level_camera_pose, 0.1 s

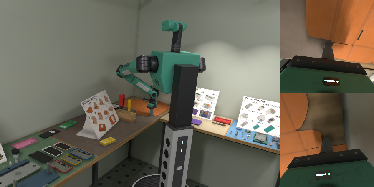R 206 787 2576, -15 97 17, 52 -7 85, 0. L 166 789 2135, 1 100 0, 51 0 86, 0. Base. Camera 801, 2 26 96, 100 -7 0
R551697894485597517552493585000 L541697784501600500551500586000 B500500500

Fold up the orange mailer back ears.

R551697893485597517552493585000 L541698784501600500551500586000
